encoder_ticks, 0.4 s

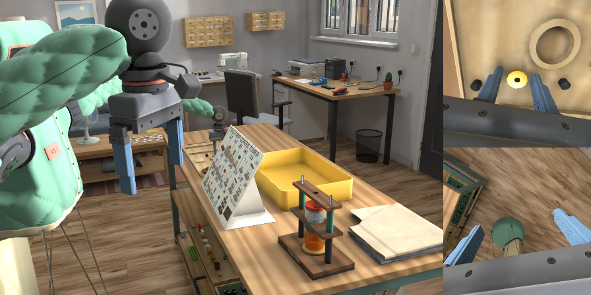R joints 146 81 -118 100 -77 116 -134, 587 -652 521, 0 0 -100, -43 -90 0, 110. L joints 103 83 -125 82 -85 68 99, 633 839 23, 0 0 -100, -98 -21 0, 44. Torso joints 649. Base. Camera 707 -1216 742, -3 95 -32, 100 2 -5
3715,2970,706,3188,1177,3367,521,110,3219,2996,624,2975,1084,2822,3172,44,649,0,0,2048

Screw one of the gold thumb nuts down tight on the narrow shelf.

3715,2970,706,3188,1177,3367,521,110,3220,2997,625,2979,1078,2820,3176,0,649,0,0,2048
